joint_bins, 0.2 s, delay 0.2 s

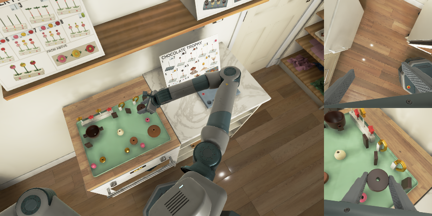R joints 84 84 -97 131 -123 51 -138, 539 -396 961, 56 17 -81, 28 -96 0, 56. L joints 99 -7 90 91 81 91 95, 559 553 1072, 0 0 -100, 0 -100 0, 128. Torso joints 733. Base. Camera 119 8 2063, 25 -38 -89, -85 -52 -2

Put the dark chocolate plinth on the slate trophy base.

130 144 136 132 130 140 140 98 128 128 128 128 128 128 128 255 128 128 128 128
